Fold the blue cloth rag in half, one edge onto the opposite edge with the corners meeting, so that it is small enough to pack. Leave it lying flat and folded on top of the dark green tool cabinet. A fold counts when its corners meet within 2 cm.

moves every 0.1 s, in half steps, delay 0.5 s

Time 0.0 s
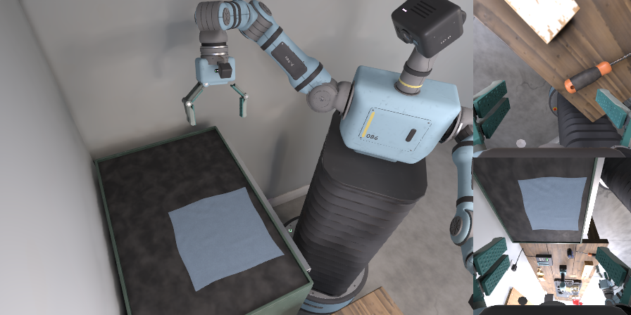C547 R495627397506591458594510533120e518597470 L628700288500600500406500534120e648661342

hold
R500496500 L500496500
R500484500e500484500 L500484500e500484500
R502470501e499470502 L500470500e500470500
R502454501e500456500 L500454500e500456500
R502446501e505446497 L501446503e500450500
R500446500e503446497 L502444501e500450500
R500452500e500454500 L500454500e500454500
R500456500e497458501 L500458500e500456500
R500456500e499458502 L500458500e500456500
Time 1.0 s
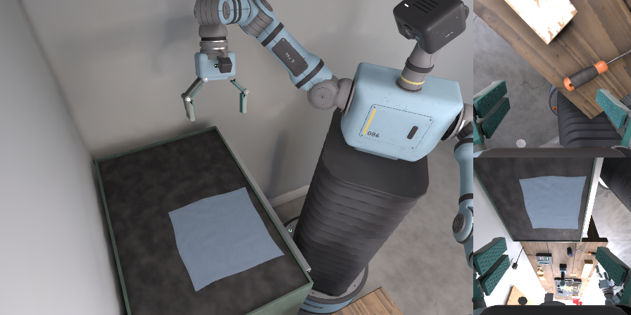C547 R495622397506591458594509533120e518594470 L628696288500600500406500534120e648658342

R500456500e500456500 L500456500e500456500
R500456500e500456500 L500456500e500456500
R500460500e497460501 L502460501e500460500
R500458500e497460501 L502460501e500458500
R500462500e495462503 L500462500e499460502
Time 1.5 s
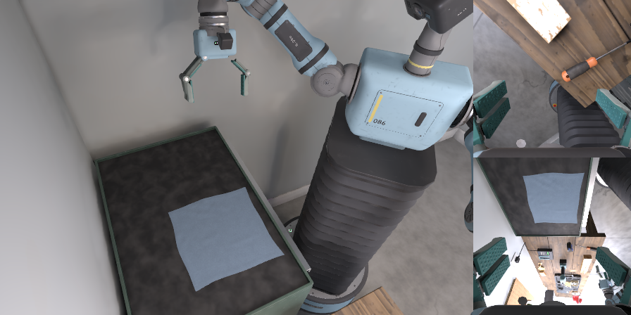C547 R495609397506591458594509533120e519581470 L628683288500600500406500534120e648645342

R502476501e492474506 L500476500e501468503
hold
hold
hold
hold
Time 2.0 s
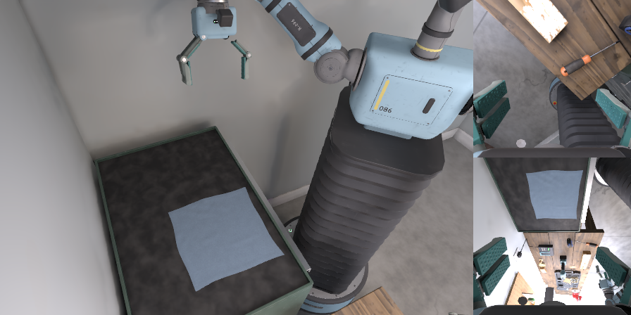C547 R495598397506591458594510533120e519570469 L628672288500600500406500534120e648634342

hold
R491512484495506490500
R477528467490514480500
R464546450482522471500
R455558440479528463500
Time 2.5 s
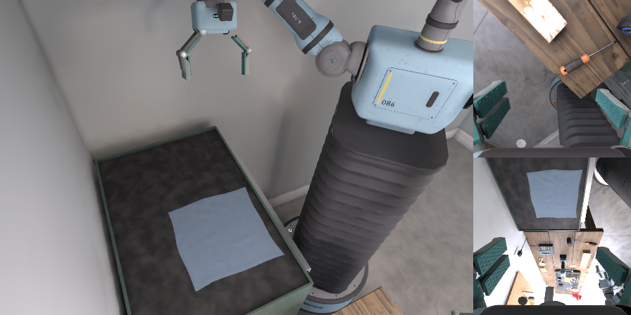C547 R495596397506591458594509533120e518567470 L628670288500600500406500534120e648630342

R452564435475530460500
R451566437474532459500
R456566443473534461500
R457570447473536461500
R460568451475536462500
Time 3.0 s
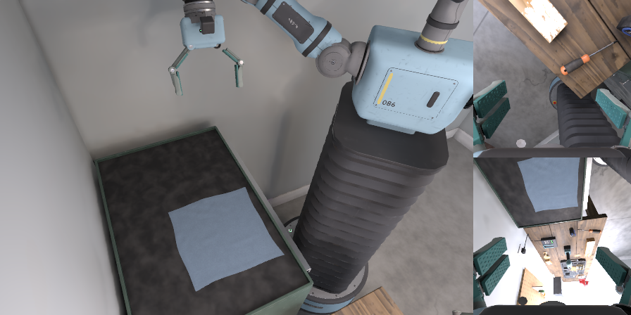C547 R490603390515585449597497523120e513571467 L629670288500600500406500534120e648630342

R458568454475536462500
R460568461474536464500
R462570464474538464500e491576503
R466570470474538464500e498584506
R468570475476540465500
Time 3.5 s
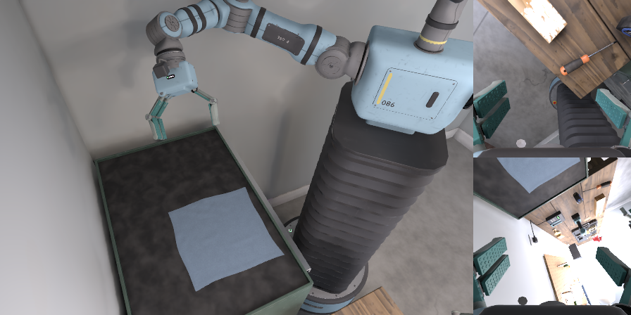C547 R478621375525563427593464500120e504589463 L628670288500600500406500534120e648630342

R474566477476540465500
R479566480478542465500
R482566484481542464500
R484568486483544463500
R487564487485544463500
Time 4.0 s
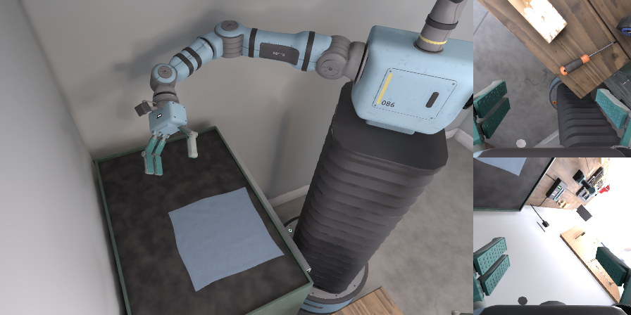C547 R469638367516538409574434486120e501608463 L628670288500600500406500534120e648630342

R491564490489544465500
R494562494493546466500
R497556495495546465500
R500552500498546463500
R499542504497544465500
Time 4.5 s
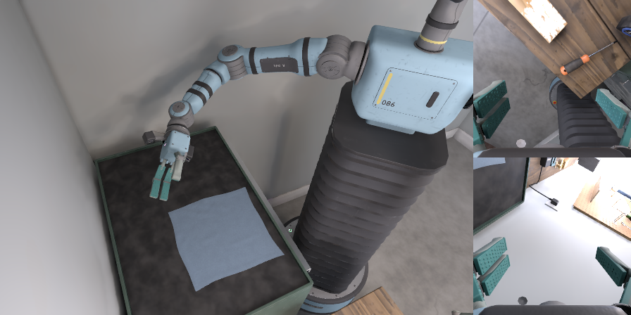C547 R464655362491518402543412479120e504627465 L628670288500600500406500534120e648630342

R497534508495544465500
R495530509498544463500
R492526510500542462500
R490524509501540458475
R489520509502536456500
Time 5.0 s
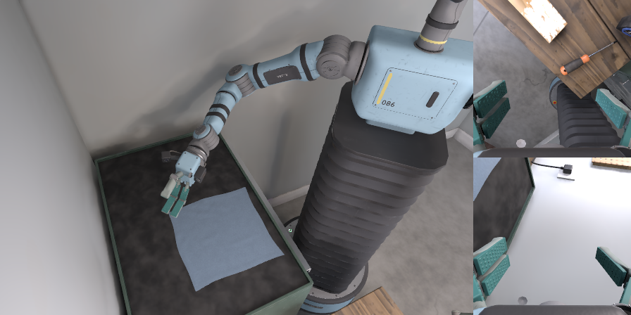C547 R463670361459520411504403476120e511644466 L628670288500600500406500534120e648630342

R487518508505536455500
R487514508505534455500
R488510511505534453500
R487508513505532453500
R489506513507532454500
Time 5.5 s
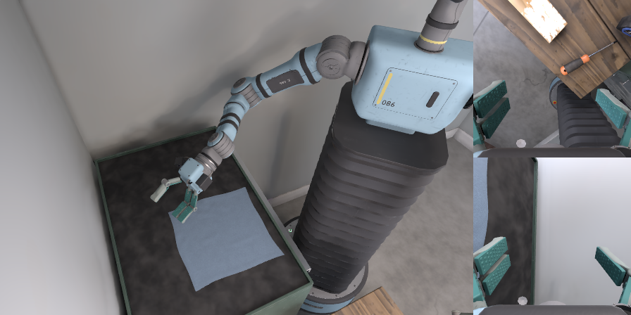C547 R461677363439537430463408484115e515653461 L628670288500600500406500534120e648630342

R490504516507530454500
R494502519505530453500
R494502523505530453500
R498502525505528453500
R501504528506528451500
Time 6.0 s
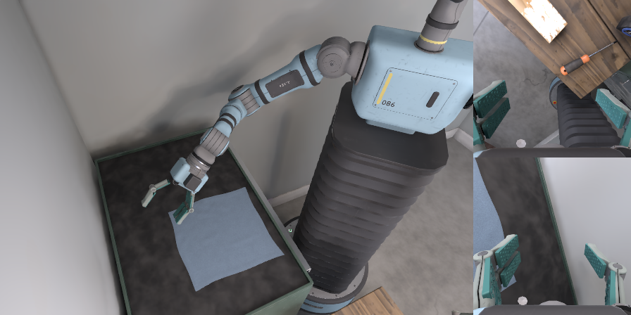C547 R458680366441561448430429497095e513653451 L628670288500600500406500534120e648630342

R504508531506530451500
R506516532505528453500
R510522533505528453500
R511522529505524460500
R511520523505518472500
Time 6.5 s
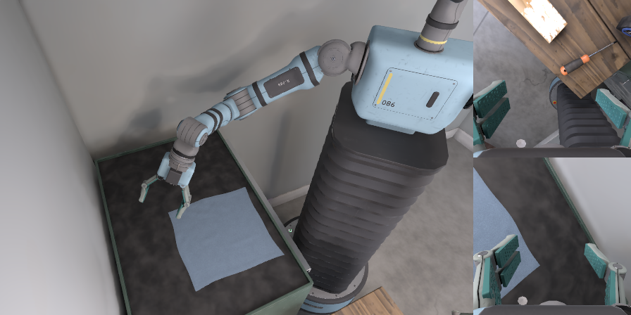C547 R457681371464586465407468518095e510648441 L628670288500600500406500534120e648630342

R508512513503510486500
R503504505502504494500
hold
hold
R504528506504496501460
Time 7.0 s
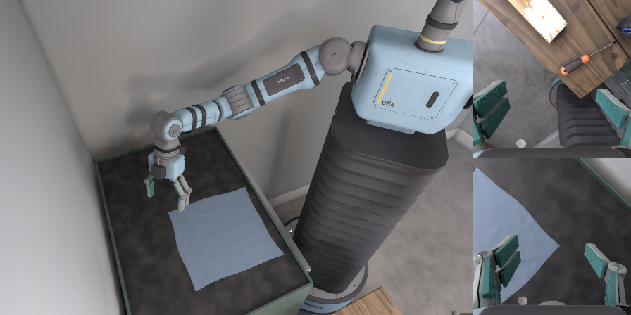C547 R459686379494596473408505540095e507641434 L628670288500600500406500534120e648630342

R508554509504494499460
R506556508504492499460
R504542508504494499460
R503522505502496501460
hold
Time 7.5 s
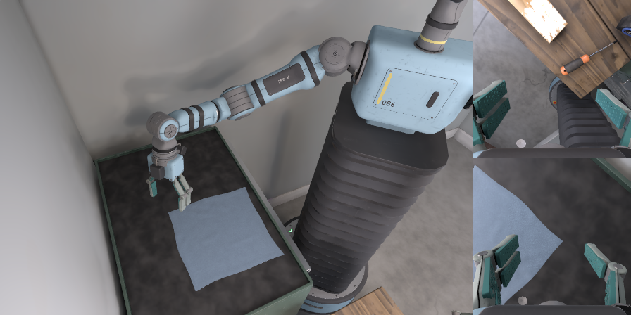C547 R459687380498597475410509542095e507641432 L628670288500600500406500534120e648630342

hold
hold
R500500500
R498504499
R498508499501502498500
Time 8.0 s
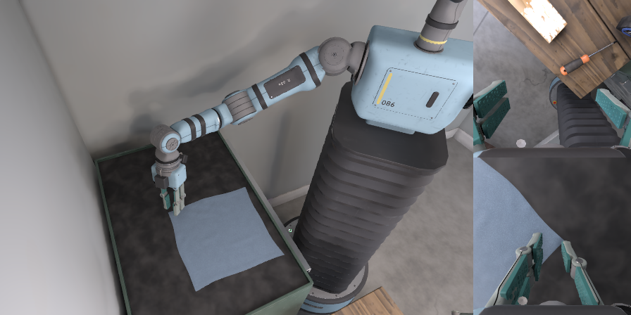C547 R461698382500597478408508538028e509644431 L628670288500600500406500534120e648630342

R499510497
R501510498
R499510497
R497510497
R497508495
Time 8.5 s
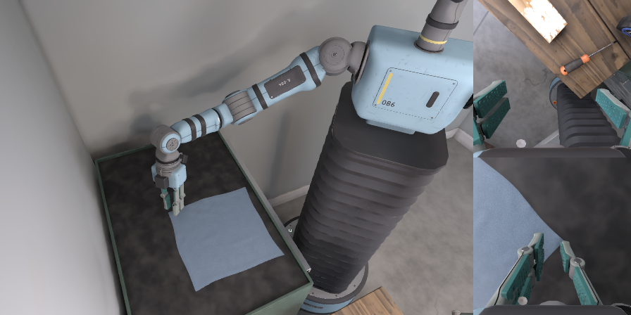C547 R460698382500597478408508538025e509644431 L628670288500600500406500534120e648630342

R498508493
R497508495
R496508494
R496508494
R497510495
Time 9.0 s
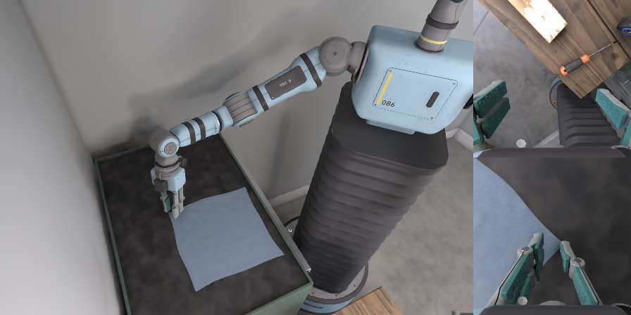C547 R460701381500597478408509539025e509644428 L628670288500600500406500534120e648630342

R497508495
R502500501
hold
hold
R498500499
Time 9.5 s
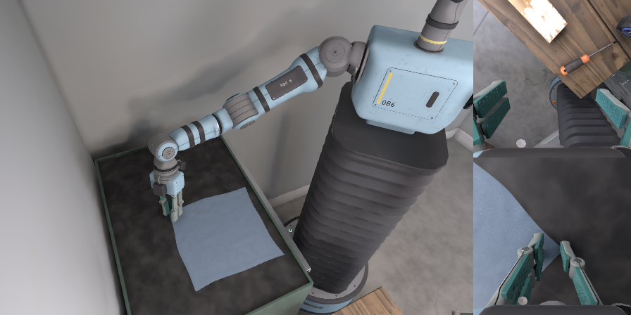C547 R459704379500597478408509539025e510642425 L628670288500600500406500534120e648630342

hold
hold
hold
R500502500
R500504500
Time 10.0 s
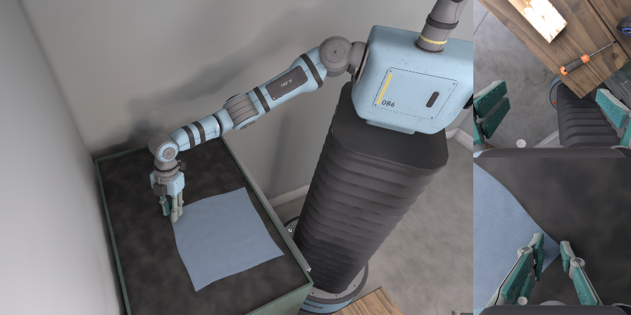C547 R459704379500598478408509539025e510642425 L628670288500600500406500534120e648630342

R500506500
R500508500500500500494
R503506499501500498500
R504506499499500497490
R505508497497500495500
R504508499497500495496
R505506497
R505506497500500500495
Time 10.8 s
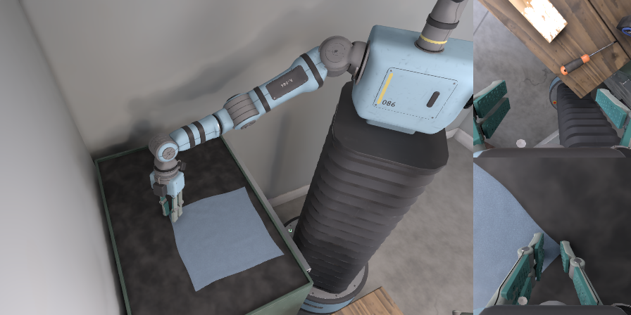C547 R459704379500597478408509539025e510642424 L629670288500600500406500534120e648630342

R508508496
R507506498
R507506498
hold
hold
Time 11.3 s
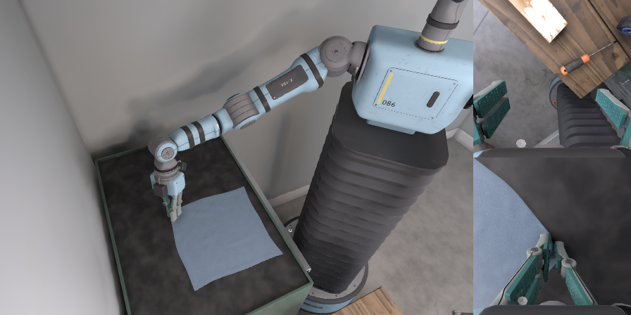C547 R461704379503597476409512539007e509642424 L629670288500600500406500534120e648630342

hold
R513494498499492502500
R528480497500484506500
R546462494501476509500
R562450498502470511500
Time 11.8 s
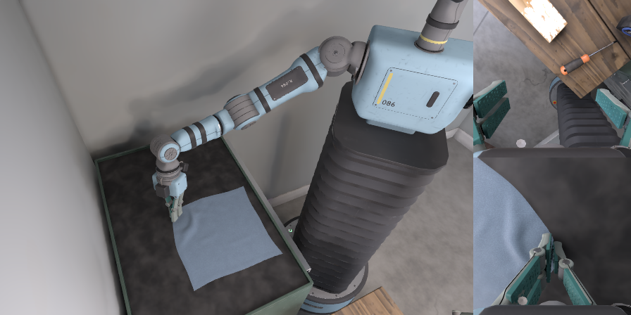C547 R462704378503597477409512539001e510643425 L628670288500600500406500534120e648630342

R576452500502466511500
R583458503501466509500
R589468507494468504500
R589476511490468499500
R580488520491466495500
R568496529496462494500
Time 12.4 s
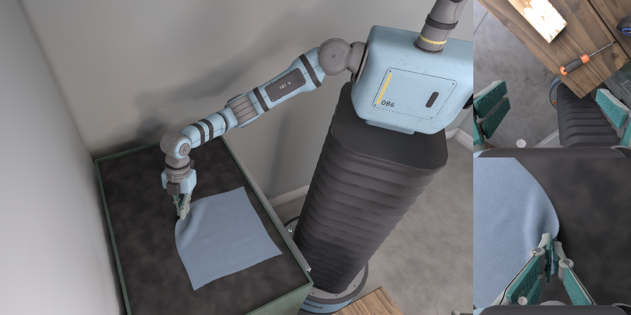C547 R468699377500597478404506527001e511649434 L628670288500600500406500534120e648630342

R556504534499460496500
R544506532501462496500
R537506529501462496500
R529506527501460496500
R525506525501460496500
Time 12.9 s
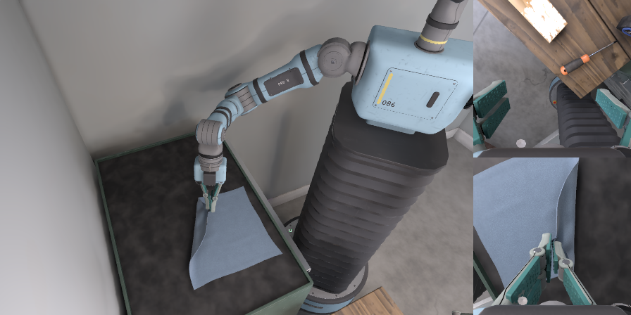C547 R491689379499596473400498497001e510648450 L628670288500600500406500534120e648630342

R521506524501462498500
R522508522499462497500
R520508522499462497500
R518506521497462497500
R516506522496464494500
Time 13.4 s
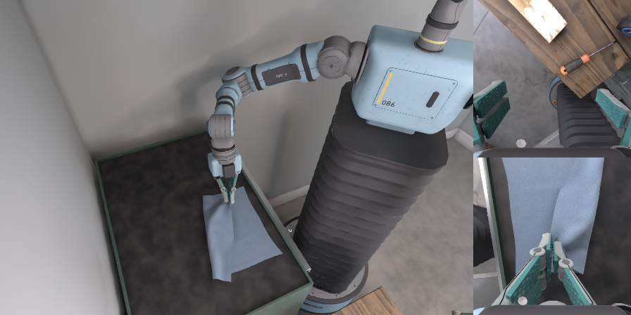C547 R502691386509596474407500464001e508641460 L628670288500600500406500534120e648630342

R513506517496472492500
R510506514496480494500
R506502508497488497500
hold
hold
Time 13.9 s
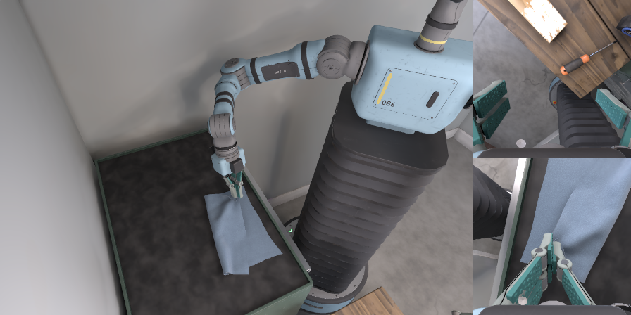C547 R508693392519596478424500435000e506636464 L628670288500600500406500534120e648630342

R503498492503508503540
R506496483504516506540
R508494471506526506540
R510492463506532506532
R510490459503536503500
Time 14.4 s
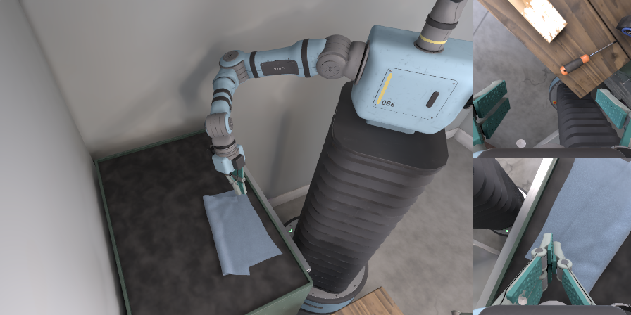C547 R510694395526594478436500424000e506632466 L628670288500600500406500534120e648630342

R510490457501538503500
R510492459499538502500
R509492461499538502500
R509492461500538500500
R510492459500538500500
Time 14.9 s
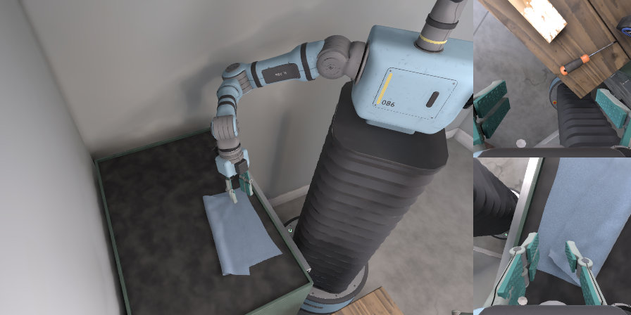C547 R511693390519596479424501435044e509642461 L628670288500600500406500534120e648630342

R510496459500538500500
R508498458497538501500
R508500458497538501500
R506500458496536501500
R506502458491536501500
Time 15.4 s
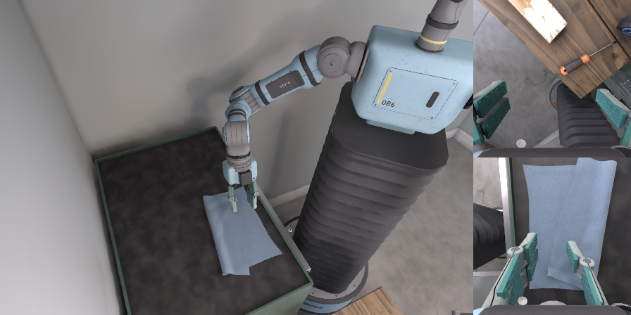C547 R513690379510596475406500465044e515655450 L628670288500600500406500534120e648630342

R505502460489536501500
R507502460491536501500
R505502460495536503500
R506502456497538503500
R507502454499538502500
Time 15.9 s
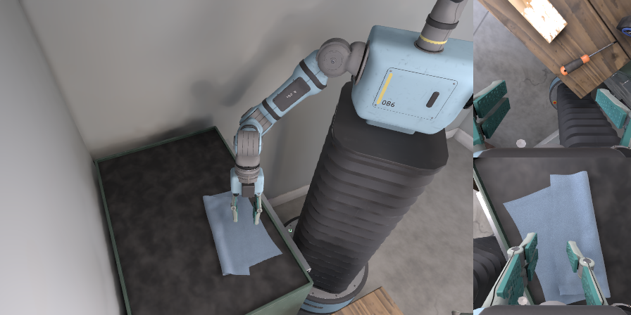C547 R515690368501596472400500498044e524664436 L628670288500600500406500534120e648630342

R506502456500538500500
R506502456503536499500
R505504455508534496500
R504506457513532492500
R503510461518528489500
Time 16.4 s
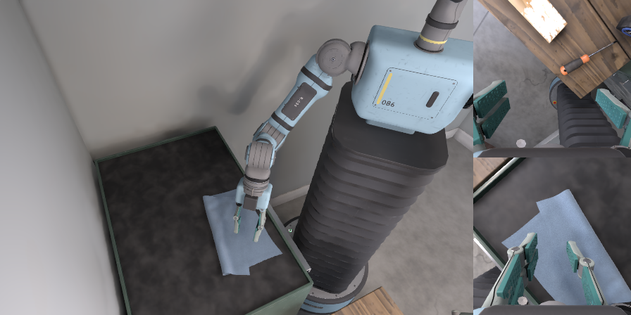C547 R516691357490594468405500531044e534669424 L628670288500600500406500534120e648630342

R503512461520526486500
R501514460520526484500
R500514462519524481500
R501510471514520484500
R501506479508514488500
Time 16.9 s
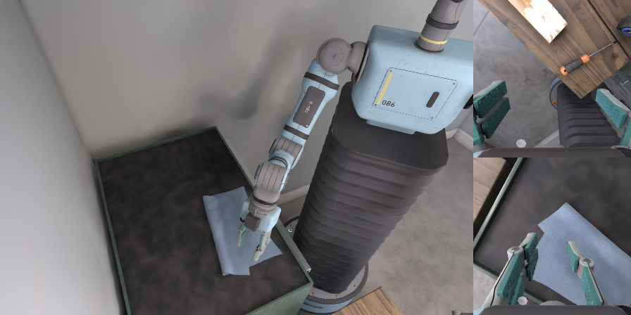C547 R517692345485596478419501559044e544666407 L628670288500600500406500534120e648630342

R499504489504508493500
hold
hold
hold
hold
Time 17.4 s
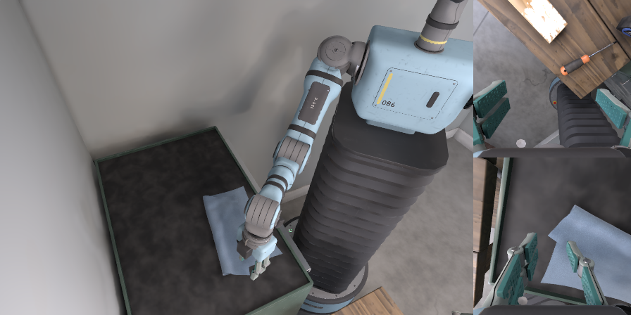C547 R518695336497600498434499575044e544650391 L628670288500600500406500534120e648630342

hold
R497516501502504501486
R497532501503510503500
R499538502505512504500
R499530502505512504500
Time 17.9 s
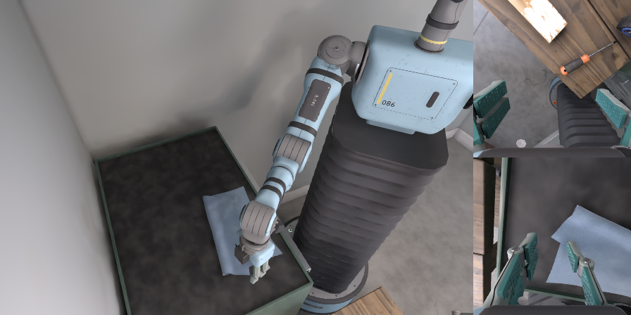C547 R518695334500600500437500578044e543646388 L628670288500600500406500534120e648630342

R499516502
R500504500
hold
hold
R500500500
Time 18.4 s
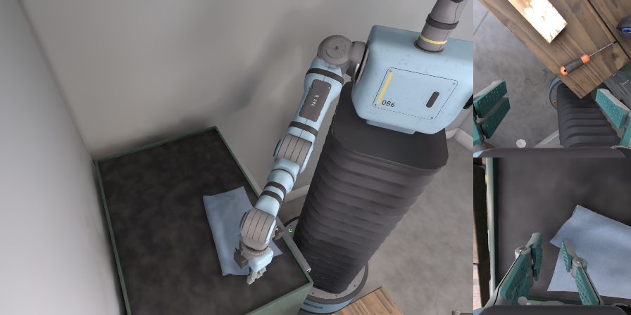C547 R517701334499600502441497581030e543646388 L628670288500600500406500534120e648630342

R500504500499500502500
R500506500
R502508501
R501508503
R499506502
R500500500
hold
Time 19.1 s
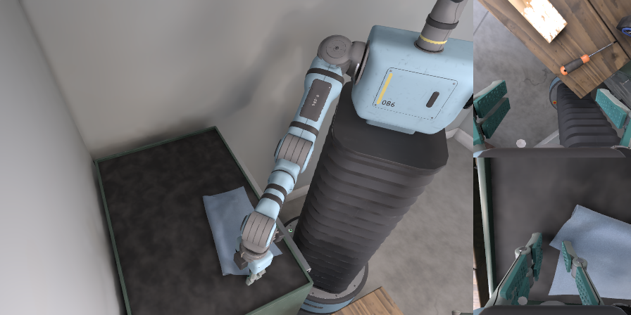C547 R517703335497600504444495583030e544645387 L628670288500600500406500534120e648630342

R500500500
hold
hold
hold
hold
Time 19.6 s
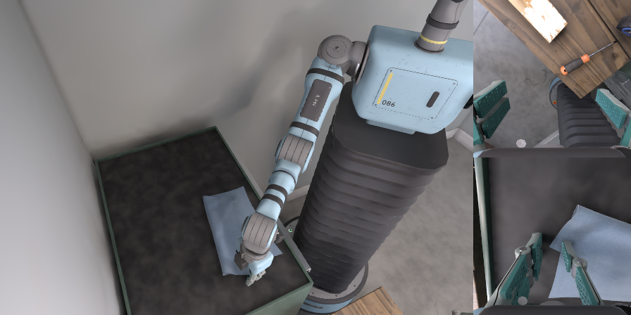C547 R517704335497600504444495583030e544646387 L628670288500600500406500534120e648630342

R500502500
R499504502
R499504504
R498504506500500500495
R496504505
R496504505500500500490
R496504505
R496504505500500500495
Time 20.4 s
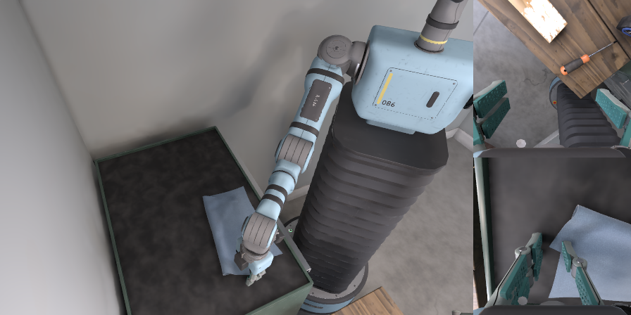C547 R517704335497600504444495583030e544646387 L628670288500600500406500534120e648630342

R496504507
R496504505500500500496
R496504507
R496504507501500498497
R496504507
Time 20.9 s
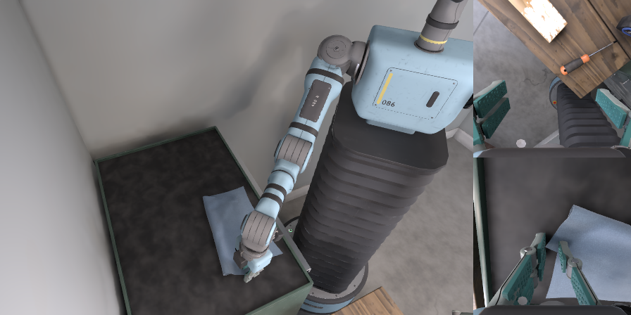C547 R516704336497600504444495582017e544647388 L628670288500600500406500534120e648630342

R496504505500500500495
hold
hold
hold
hold
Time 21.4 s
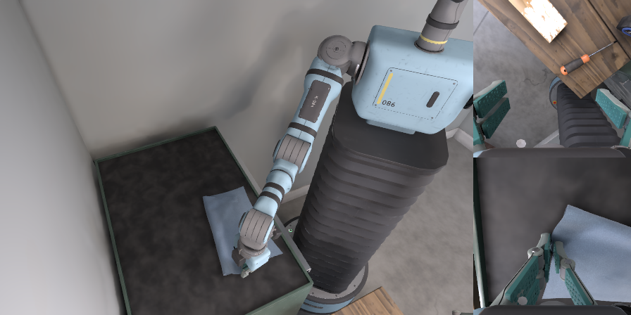C547 R515704337497600504444495582005e543648389 L628670288500600500406500534120e648630342

hold
R500506500
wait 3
R505492504497500497500
R510480508496498494500
R520472515490490499500
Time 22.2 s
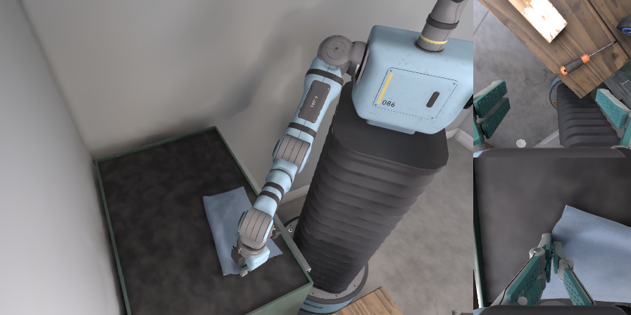C547 R515705338496600504444495582001e543649390 L628670288500600500406500534120e648630342

R529470520487484506500
R536476525482482515500
R538484525483482520500
R540492526483480520500
R538496525486478516500
